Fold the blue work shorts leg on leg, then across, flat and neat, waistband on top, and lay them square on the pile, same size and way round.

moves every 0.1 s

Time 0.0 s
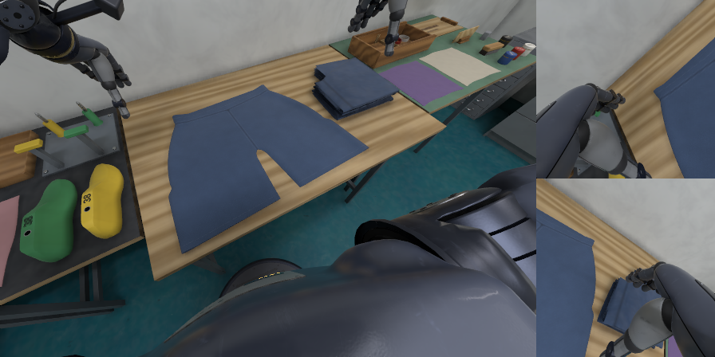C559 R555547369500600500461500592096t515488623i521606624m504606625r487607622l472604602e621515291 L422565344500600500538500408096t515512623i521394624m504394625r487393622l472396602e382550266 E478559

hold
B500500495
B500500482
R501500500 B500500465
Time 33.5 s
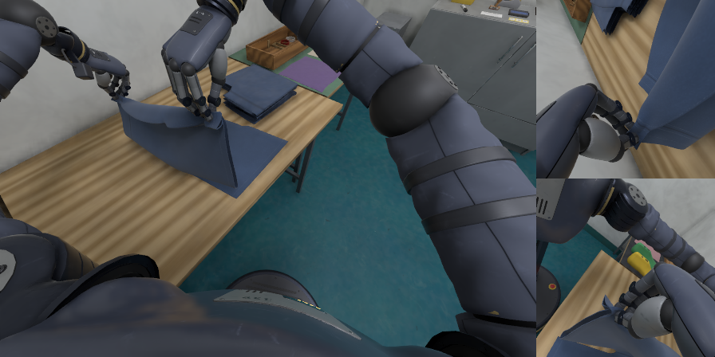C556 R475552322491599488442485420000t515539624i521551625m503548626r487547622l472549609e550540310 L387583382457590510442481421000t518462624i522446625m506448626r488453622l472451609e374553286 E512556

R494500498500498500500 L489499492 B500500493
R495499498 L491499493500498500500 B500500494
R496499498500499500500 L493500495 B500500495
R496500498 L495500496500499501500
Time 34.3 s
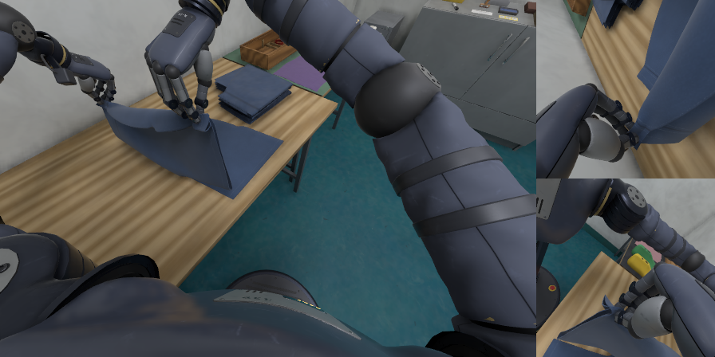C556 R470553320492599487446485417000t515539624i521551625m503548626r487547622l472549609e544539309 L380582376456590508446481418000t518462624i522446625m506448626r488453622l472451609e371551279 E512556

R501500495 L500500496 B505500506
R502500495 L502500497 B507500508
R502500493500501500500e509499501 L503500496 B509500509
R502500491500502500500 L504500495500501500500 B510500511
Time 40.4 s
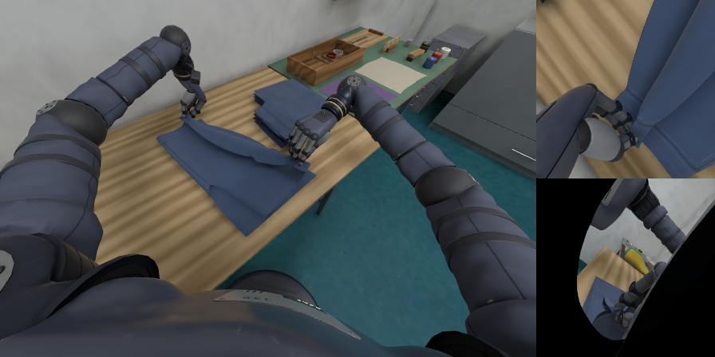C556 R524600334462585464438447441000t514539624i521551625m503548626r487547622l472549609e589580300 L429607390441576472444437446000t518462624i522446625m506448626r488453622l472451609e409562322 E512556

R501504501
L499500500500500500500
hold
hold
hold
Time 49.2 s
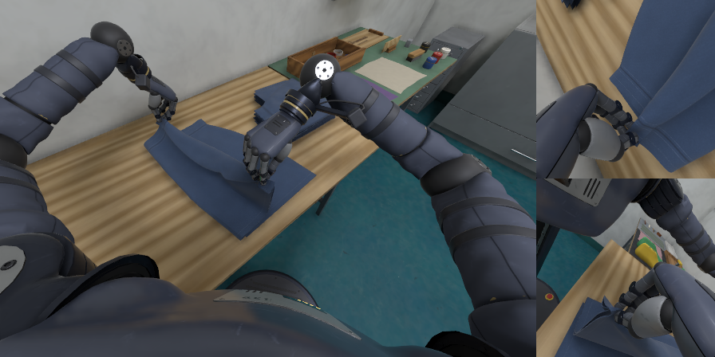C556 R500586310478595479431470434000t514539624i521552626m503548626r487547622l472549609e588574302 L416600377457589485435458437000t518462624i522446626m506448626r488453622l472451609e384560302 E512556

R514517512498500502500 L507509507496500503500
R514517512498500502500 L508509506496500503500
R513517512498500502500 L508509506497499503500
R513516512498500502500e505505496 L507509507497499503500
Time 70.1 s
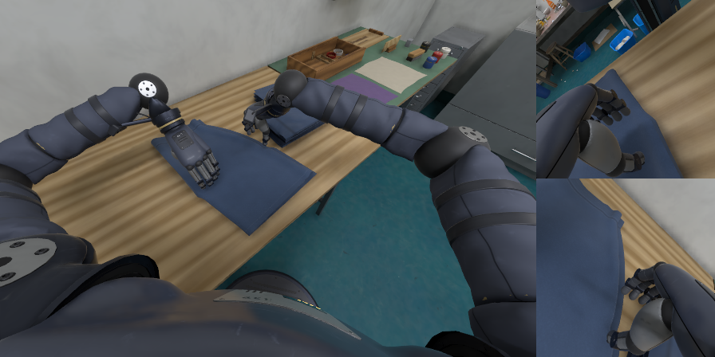C556 R492605363500600500430500572054t515512625i521581626m504581626r487581622l472584609e580563308 L453608326501600499431501572055t515488624i521419625m504419625r488418622l472417609e381570295 E512556

hold
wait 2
R500504500 L500503500
R500508500 L500506499
R500511500 L500509499500499501500
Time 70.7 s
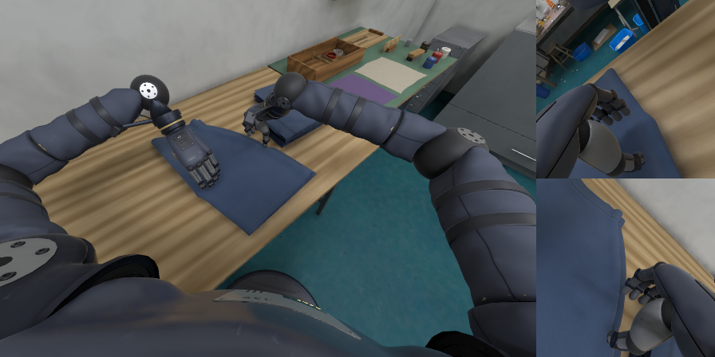C556 R492607364500600500431500572054t515512625i521581626m504581626r487581622l472584609e580564308 L453609326501600499431501572055t515488624i521419625m504419625r488418622l472417609e381570295 E512556

R499512500 L501510499
R499514500 L501510499
R500514499 L501510499
R500512499500499500500 L500509499
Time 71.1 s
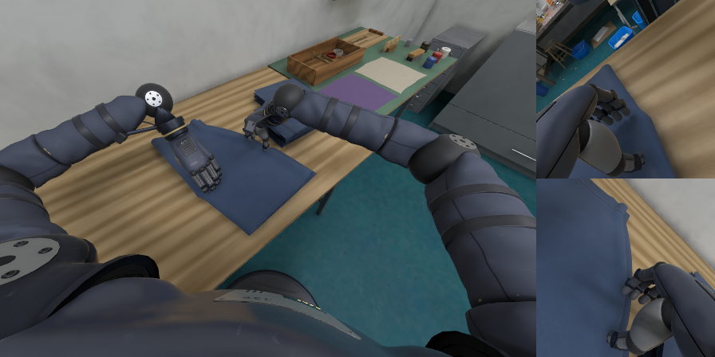C556 R492613363500600500430500572054t515512625i521581626m504581626r487581622l472584609e580567307 L453613325500600499430500572055t515488624i521419625m504419625r488418622l472417609e381571294 E512556

R500508500 L500507499501499500500
R500505500 L500504500
L500501500500500500500
hold
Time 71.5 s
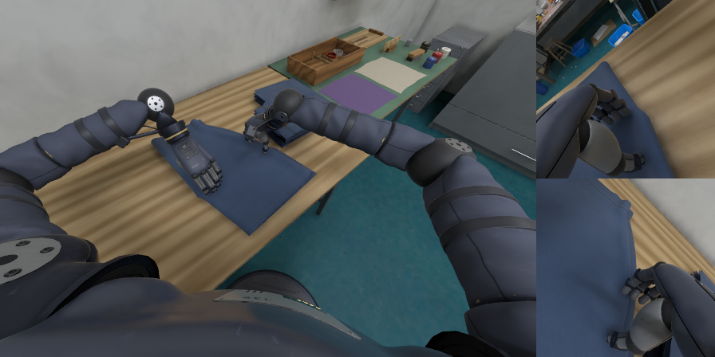C556 R492616363500600500430500571054t515512625i521581626m504581626r487581622l472584609e579569307 L453615325500600500430500571055t515488624i521419625m504419625r488418622l472417609e381572294 E512556

hold
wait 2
R500501500 L500502500
R500502500 L500504500
R500503500 L501505500
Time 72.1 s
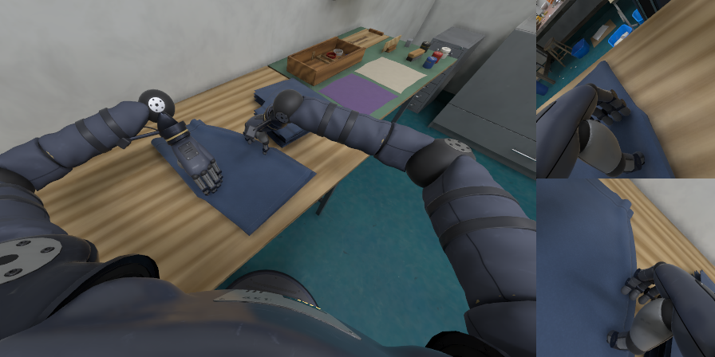C556 R492616363500600500430500571054t515512625i521581626m504581626r487581622l472584609e579569307 L453616325500600500430500571055t515488624i521419625m504419625r488418622l472417609e381572293 E512556

R500502500 L501504500
R500502500 L500503499
R500502500 L500503499
R500502500 L500504500
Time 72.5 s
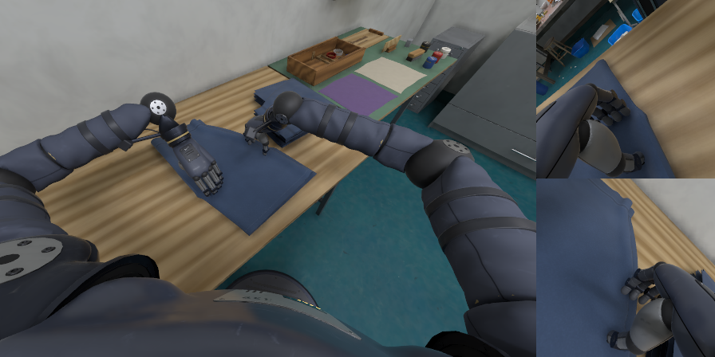C556 R492617364500600500430500571054t515512625i521581626m504581626r487581622l472584609e579569307 L453618325500600500430500571054t515488624i521419625m504419625r488418622l472417609e381572293 E512556

R500502500 L500504500
R500503500
R500504500
R500504500
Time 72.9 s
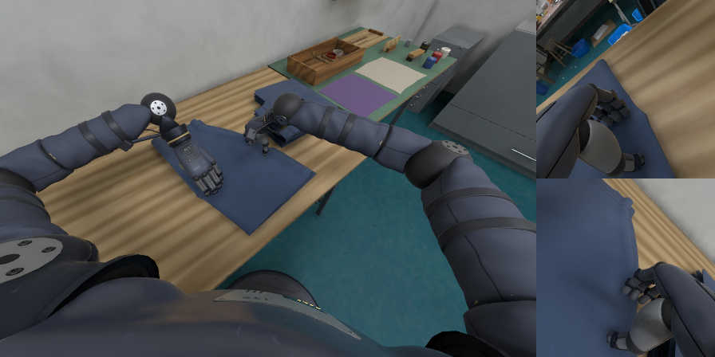C556 R492618364500600501430499571054t515512625i521581626m504581625r487581622l472584609e579570307 L453618325500600500430500571054t515488624i521419625m504419625r488418622l472417609e381572294 E512556

R500504500 Lm500499501
R500505500 L500504500t500499500
hold
Li499499500
Rt501500500m500501500
Lt500498500
Lm500498501
Rt501500500
Li500498500
Rt501504500i500496500m500496500r500496500l500496500 Lt500495500i500504500m500503501r500504500l500503500
R500505500500500501500t501505500i500495500m500495500r500495500l500495500 L500503501499500500500i500505500m500505500r500505500l500504500
Rm500495500r500495500l500495500 Lt500495500r500505500l500504500
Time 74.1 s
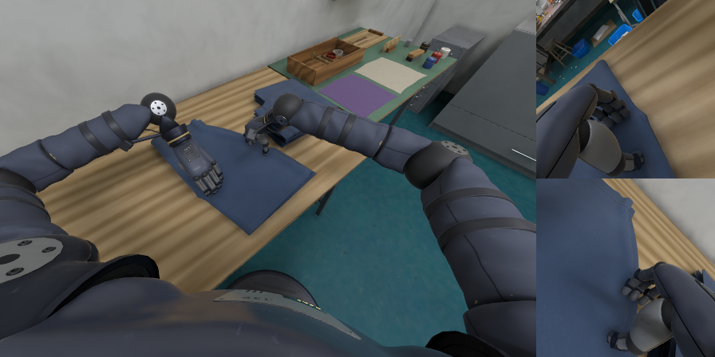C556 R492618364499600501430499571052t514512624i521579626m504579625r487578622l472581609e579570307 L453618325500600500430501571051t515487624i521421625m504421625r488421622l472419609e381573294 E512556

R501505500i500495500m500495500r500495500l500495500 L499504501499500500500t500495500i500505500m500505500r500505500l500504500
R501505500500500500500i500494500m500495500r500495500l500495500 Li500505500m500505500r500505500l500504500
Rt501505500m500495500r500495500l500495500 Lt500495500i500505500m500505500r500505500l500504500
R500505500t500505500i500494500m500495500r500495500l500495500 Lt500495500i500505500m500505500r500506500l500504500
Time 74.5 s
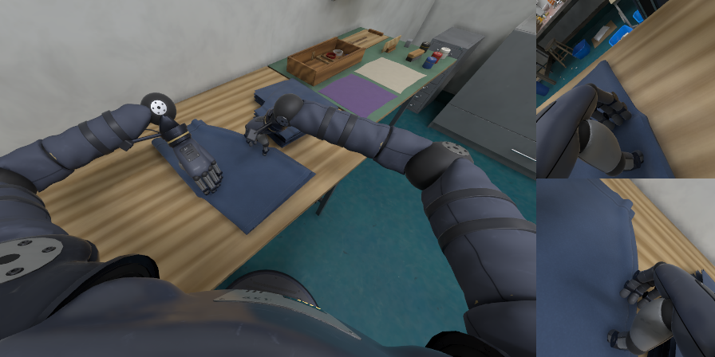C556 R492618364499600501430498571045t515514624i521575626m504573625r487572622l472574609e580570307 L453618325501600499430501571045t515486624i521426625m504426625r488427622l472424609e381573294 E512556

Rt500506500i500494500m500495500r500495500l500495500 Lt500495500i500505500m500505500r500506500l500505500
Ri500493500m500495500r500495500l500495500 Lt500494500i500505500m500505500r500506500l500505500
Rt501506500i500492500m500495500r500495500l500495500 Li500506500m500505500r500506500l500505500
Rt501507500i500492499m500495500r500495500l500495500 Lt501494500i500506500m500505500r500506500l501506500
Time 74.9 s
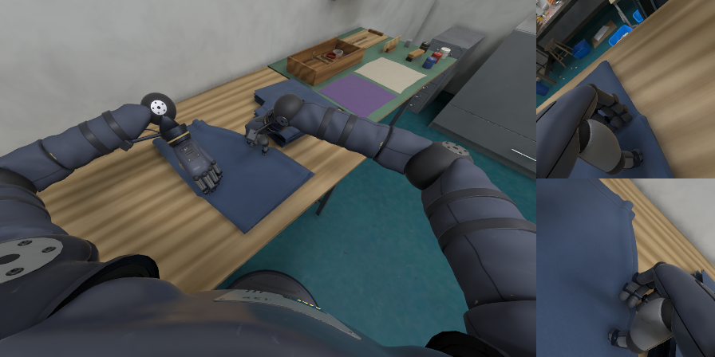C556 R492618364499600501430498571038t514516625i521570626m504566625r487566622l472568609e579570307 L453618325500600499430501571038t514484625i521431626m504431625r488435622l472430609e381573294 E512556

Rt501507500i500491499m500495500r500494500l500495500 Lt501493500i500506500m500505500r500506500l501506500
Rt500508500i500492499m500495500r500494500l501495500 Lt501492500i500507500m500505500r500506500l500506500
Rt500508500i500493500m500495500r500494500l501495500 Lt501495499i500507499m500505500r500506499l500505500
Rt500509500i500493500m500495500r500494500l500495500 Lt501497499i500508499m500505500r500507499l500506500
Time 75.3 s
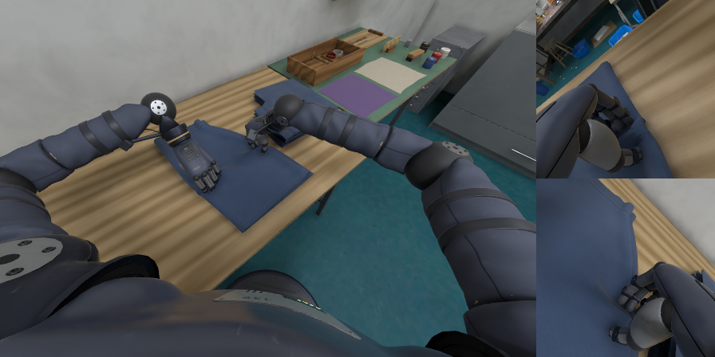C556 R492618364499600501430498571026t515520625i521563626m504560626r487558622l473562609e579570307 L453618325500600499430501571030t515481625i521437626m504437625r488442622l472438609e381573294 E512556

Rt500509499i500492499m500495500r500494500l500495500 Li500507499m500505500r500506499l500506500
R501505500t500510499i500491499m500494500r500494500l500495500 Li500506500m500505500r500505500l500506500
Rt500510499i500491499m500494500r500494500l500495500 Li500506500m500505500r500505500l500506500
Ri500492499m500494500r500494500l500495500 Li500507499m500505500r500505500l500506500
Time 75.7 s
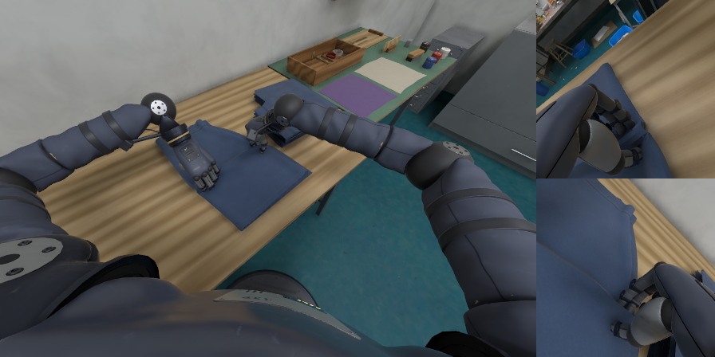C556 R492618364499600501430498571014t515527625i521556627m504554626r487551622l472555609e580570307 L453618325501600499430501571024t515482624i521443626m504443625r487448622l472445610e381573294 E512556

Rt500503500i500496499m500494500l500495500 Li500508499m500505500r500506500l500506500
Rt500506499i499495498m500498499l500495500 Li500507499m500505500
Rt502522494i499488496m500495497 Li500507499m500505500
Rt504536487i498480492m500492495 Lm500506500
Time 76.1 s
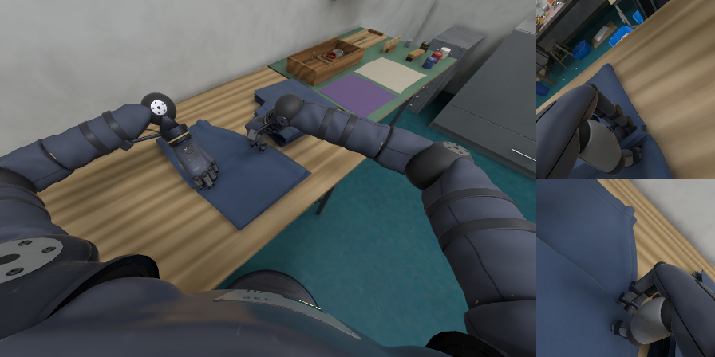C556 R492618364499600502430498571009t514528625i521553626m504551625r487547622l472549609e580570307 L453618325501600499430501571018t515482624i521450626m504449625r487453622l472451610e381573294 E512556

Rt506544479i497476488m501489494 Lt501488499i500505498m500502499
Ri497476488 Lt502473494i499511495m501504497
R501506501m501487493 Lt504460487i498518491m501508495
Lt505459483i497521489m501510495
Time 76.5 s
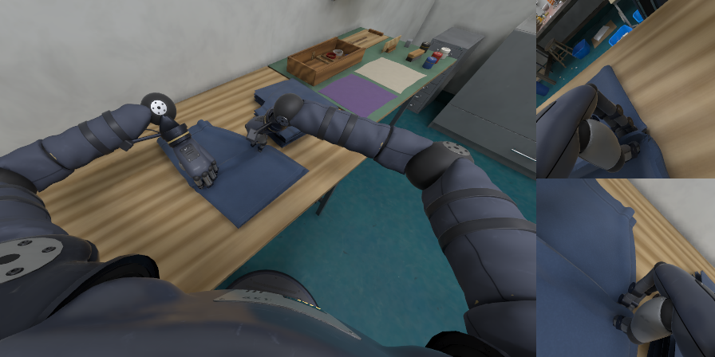C556 R492617364499600502430498571004t515533624i522551626m507552626r487547622l472549609e580570307 L453618325501600499430501571005t515473623i521453624m504452624r487453622l472451610e381573294 E512556

Rm498486493
Lt505463484m501511495
Lt505462483
Ri497476488 Lm501511495
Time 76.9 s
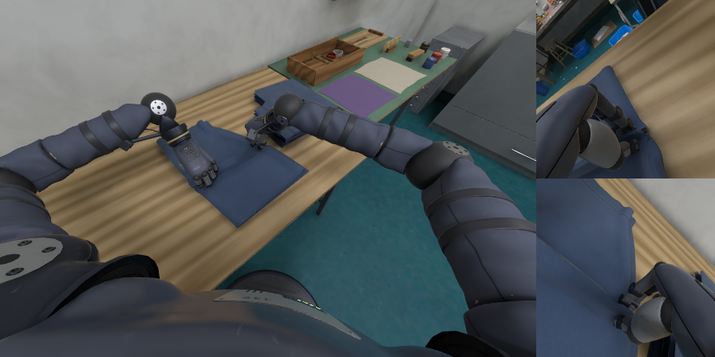C556 R492617364498600502430498571003t515534624i522551626m505552626r487547622l472549609e580570307 L453618326501600500430501571003t515471623i521453625m505453625r487453622l472451610e381573294 E512556

Rt505539480 Lt505461483
Lr500500499
hold
R502504500 L500503501t505461482
R502501500 L500500501
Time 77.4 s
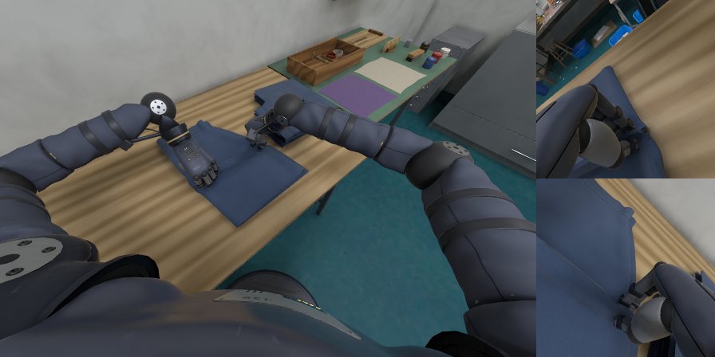C556 R492617364499600502430498571004t515534624i521552626m505552626r487547622l472549609e580570307 L453618326501600499430501571003t515470624i521452625m503453625r487452622l472451610e381573294 E512556

R501498501m500485493 L500496500t505461482
R501494500 L500492500
R501489500i497475488 L500488500
R501486500 L500486500
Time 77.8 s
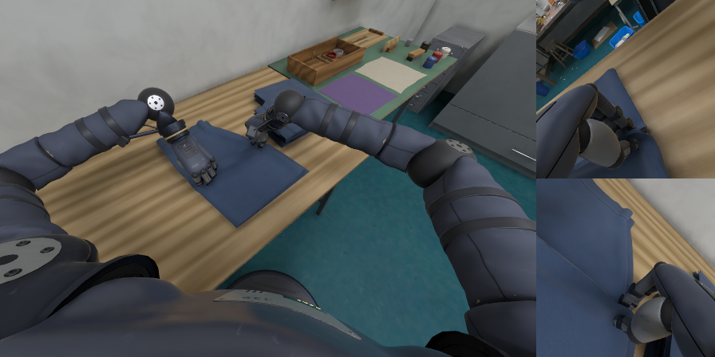C556 R492615363499600501430498571004t515533624i521551626m507552627r487547622l472549609e580569307 L453614325501600499430501571003t515470624i521452625m503452626r487452622l472451610e381572294 E512556

R500484500t505540480 L500484500t505461482
R500483500 L500482500
R500481500 L500481500
R500480500 L500481500
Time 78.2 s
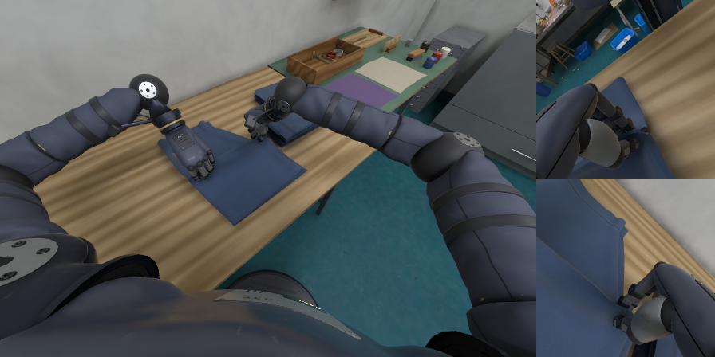C556 R492607363499600501430499571004t515533624i522550626m507552627r487547622l472549609e580565307 L453607325501600499430501571003t515470624i521452625m503452626r487452622l472451610e381570295 E512556

R500480500 L500481500
R500481500 L500481500
R500483500 L500483500
R500486500 L500486499
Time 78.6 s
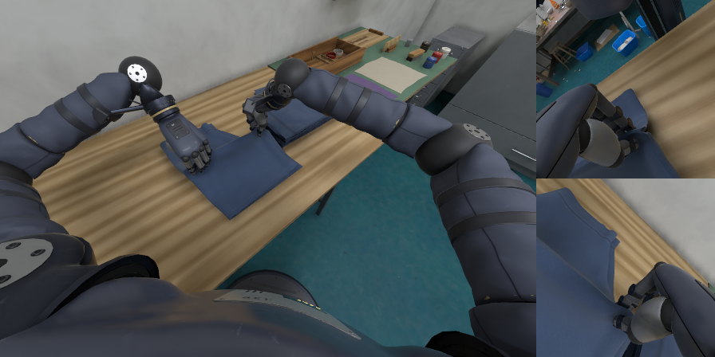C556 R492599364499600501430498571004t515533624i522550626m507552627r487547622l472549609e580561308 L453599325500600499430501571003t515470624i521452625m503452626r487452622l472451610e382568296 E512556

R500491500 L500491500
L500497500
hold
hold
hold
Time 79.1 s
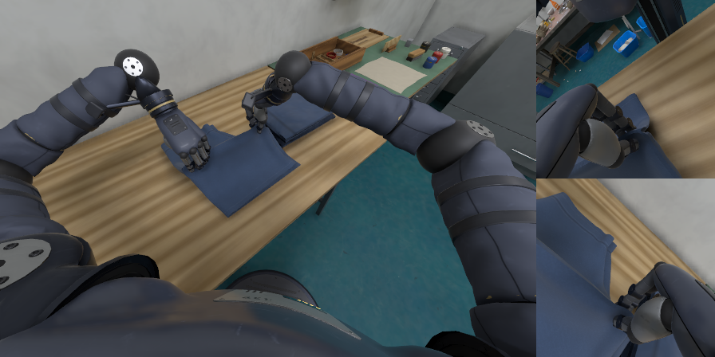C556 R492597364499600501430499571003t515533624i522550626m507552627r487547622l472549609e580560308 L453596325501600499430501571003t515470624i521452625m503452626r487452622l472451610e382568296 E512556

Re501496500
R500496499e501493500 L500496500e499494499
R501489499e501488500 L500489500e499487499
R501482500e501482500 L500482499m502512493e499481500
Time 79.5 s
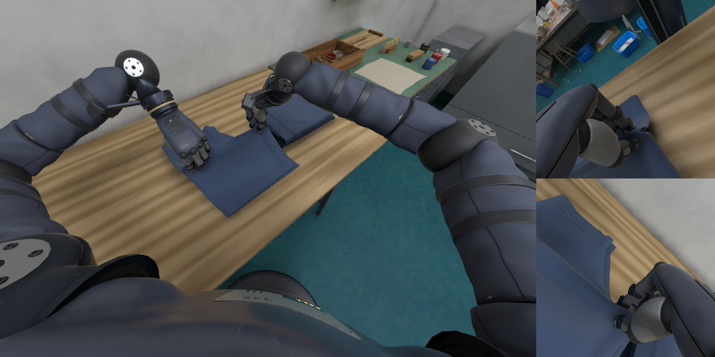C556 R492597363499600501430499571003t515533624i522550626m507552627r487547622l472549609e580559308 L453597325501600499430501571003t515470624i521452625m503452626r487452622l472451610e382567296 E512556

R500477500e500479500 L500476499e500481501
R500476499e499480500 L500476499e501481501
R500477500e500479500 L500478500e500479500
R500480500e500480500 L500480500e500479500
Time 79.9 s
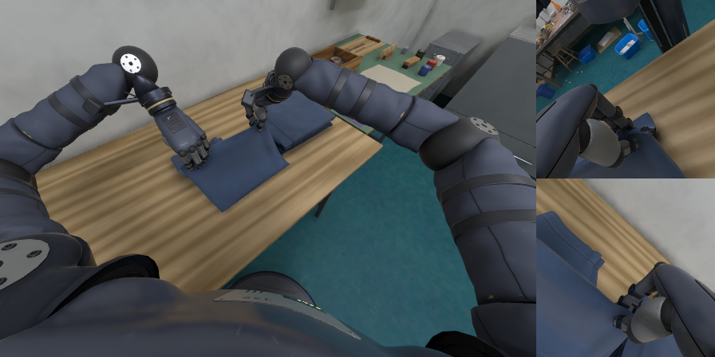C556 R492595363499600501430499571003t515533624i522550626m507552627r487547622l472549609e580559308 L453595325500600499430501571003t515470624i521452625m504452626r487452622l472451610e382567297 E512556

R500481500e500480500 L500480500e500480500
R500480500e500480500 L500480499e500480500
R501480500e501481500 L500481499e500481500
R501482499e501483500 L500482500e500483500
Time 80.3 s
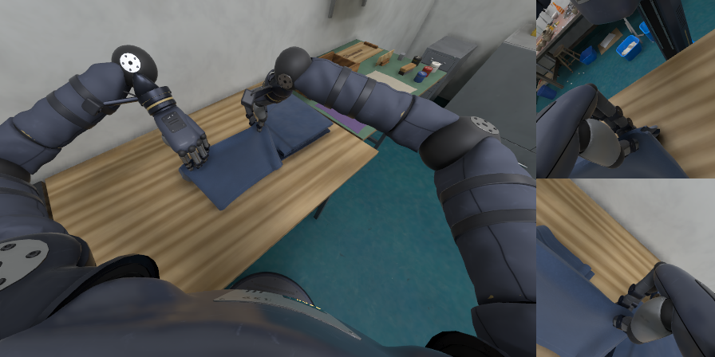C556 R492595364499600501430498571003t515533624i522550626m507552627r487547622l472549609e580558308 L453595325501600499430501571003t515470624i521452625m504452626r487452622l472451610e382567297 E512556

R500483499e500483500 L500483500e500483500
R500483500e500483500 L501483500e500482500
R500485500e500484500 L500485499e500483499
R500491500e501488499 L500491499e499487498
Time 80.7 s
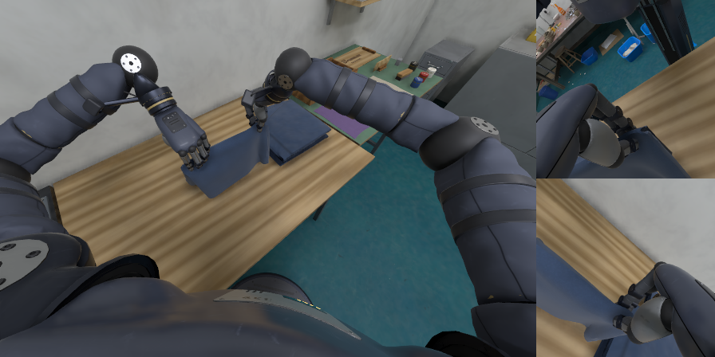C556 R492596363499600501430499571003t515533624i522550626m507552627r487547622l472549609e580559308 L453595325501600499430501571003t515470624i521452625m504452626r487452622l472451610e382567297 E512556

hold
hold
R501500500
hold
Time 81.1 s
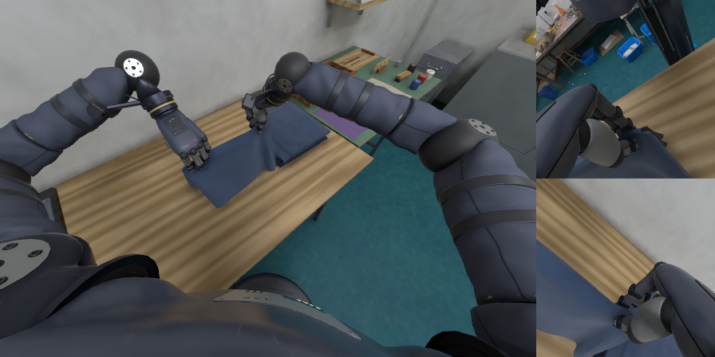C556 R492597363499600501430499571003t515533624i522550626m507552627r487547622l472549609e580559308 L453597325501600499430501571003t515470624i521452625m504452626r487452622l472451610e382567296 E512556

hold
hold
hold
hold
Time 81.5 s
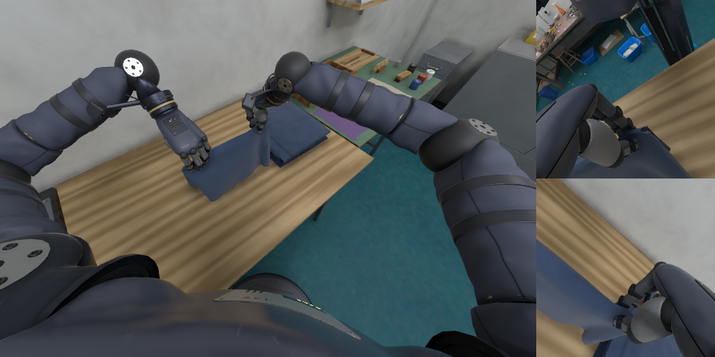C556 R492597363499600501430499571003t515533624i522551626m507552627r487547622l472549609e580559308 L453597325501600499430501571003t515470624i521452625m504452626r487452622l472451610e382567296 E512556

hold
hold
hold
hold
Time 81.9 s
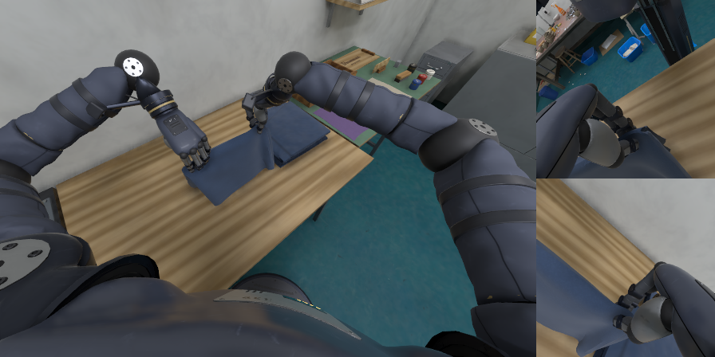C556 R492597363499600501430499571003t515533624i522551626m507552627r487547622l472549609e580559308 L453597325501600499430501571003t515470624i521452625m504452626r487452622l472451610e382567296 E512556

R500498500 L500498500
R500493500 L500493500
R500487499 L500487499
R500482499 L500482499
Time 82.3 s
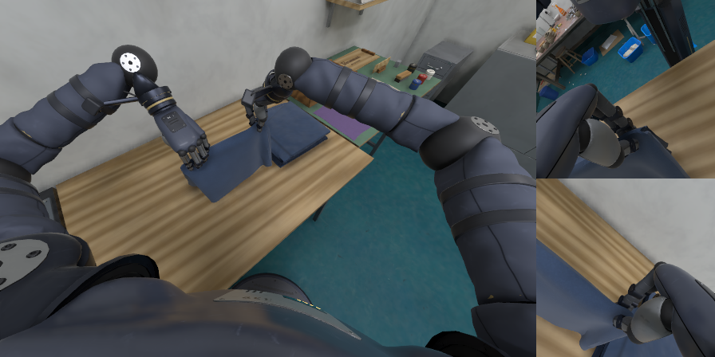C556 R492594363499600501430499571003t515533624i522551626m507552627r487547622l472549609e580558308 L453594325501600499430501571003t515470624i521452625m504452626r487452622l472451610e382567297 E512556

R500478499 L500479499
R501475500 L500476500
R501473500 L501474500
R501473499 L500472499
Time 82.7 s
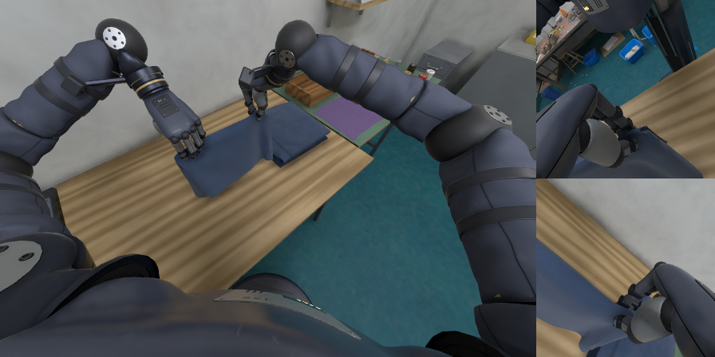C556 R492584363499600501430499571003t515533624i522551626m507552627r487547622l472549609e579553309 L453584325501600499430501571003t515470624i521452625m504452626r487452622l472451610e383565299 E512556

R500472500 L500472499
R500472499 L500472500
R500472500 L500473500
R500475500e498483499 L500476499
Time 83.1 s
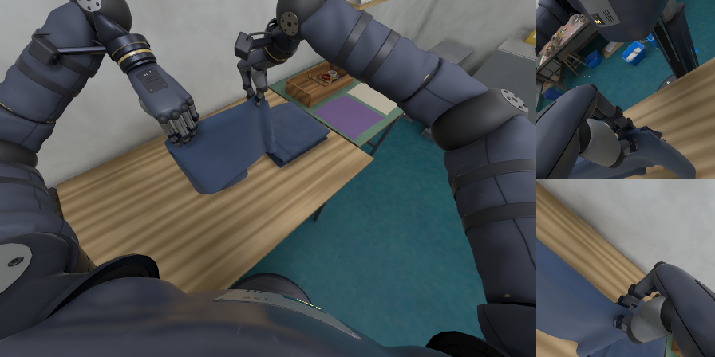C556 R492572363499600501430499571003t515533624i522551626m507552627r487547622l472549609e578547309 L453572325501600499430501571003t515470624i521452625m504452626r487452622l472451610e386562303 E512556

R500477500 L501478500
R501481499 L500481500
R501484499 L500484499e503493504
R500491500 L500491499e500493501
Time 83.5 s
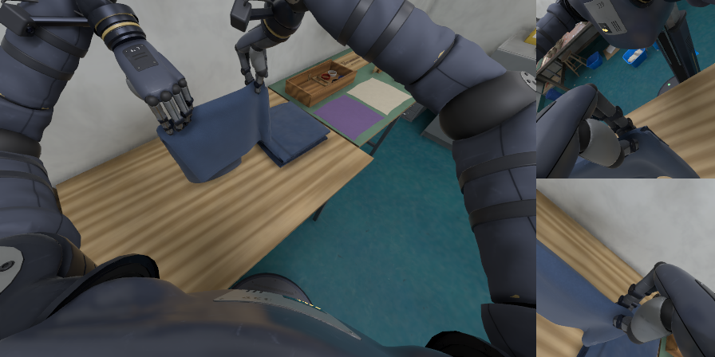C556 R492564363499600501430499571003t515533624i522551626m507552627r487547622l472549609e576541309 L453564325501600499430501571003t515470624i521452625m504452626r487452622l472451610e388559306 E512556

R500497500 Le498497499
hold
hold
hold
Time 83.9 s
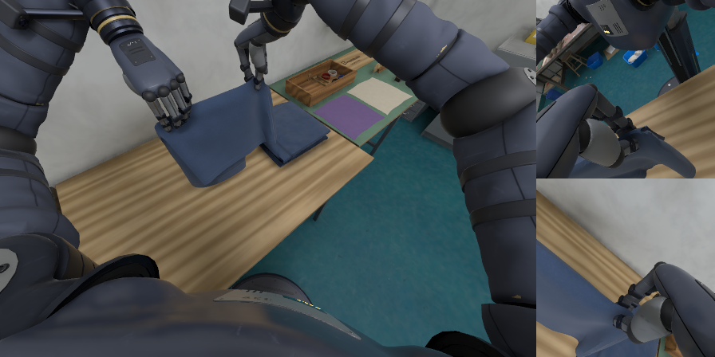C556 R492562363499600501430499571003t515533624i522551626m507552627r487547622l472549609e576540309 L453562325501600499430501571003t515470624i521452625m504452626r487452622l472451610e387557306 E512556

hold
L501499499
R501499499
hold
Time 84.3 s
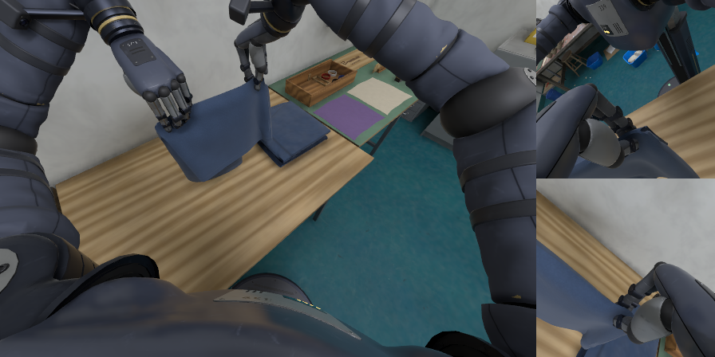C556 R492562363499600501430499571003t515533624i522551626m507552627r487547622l472549609e576540309 L453562325501600499430501571003t515470624i521452625m504452626r487452622l472451610e388557306 E512556

hold
hold
hold
hold
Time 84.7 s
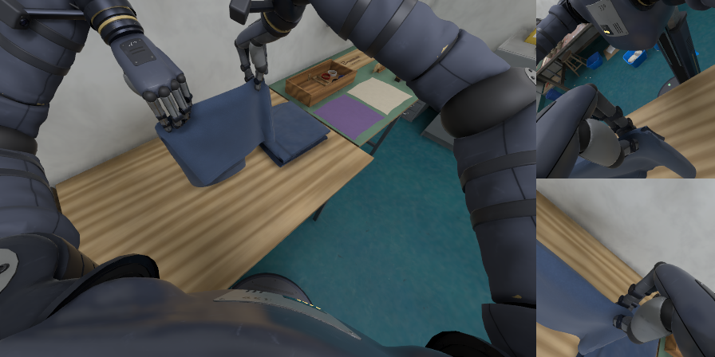C556 R492562363499600501430499571003t515533624i522551626m507552627r487547622l472549609e576540309 L453562325501600499430501571003t515470624i521452625m504452626r487452622l472451610e388557306 E512556

hold
hold
hold
hold
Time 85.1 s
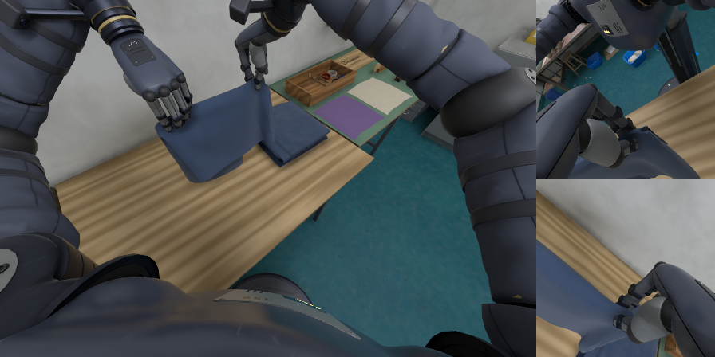C556 R492562363499600501430499571003t515533624i522551626m507552627r487547622l472549609e576540309 L453562325501600499430501571003t515470624i521452625m504452626r487452622l472451610e388557306 E512556

hold
hold
hold
hold
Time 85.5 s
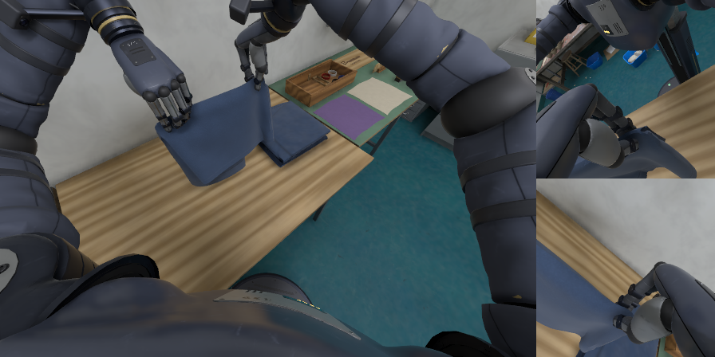C556 R492562363499600501430499571003t515533624i522551626m507552627r487547622l472549609e576540309 L453562325501600499430501571003t515470624i521452625m504452626r487452622l472451610e388557306 E512556

hold
hold
hold
hold
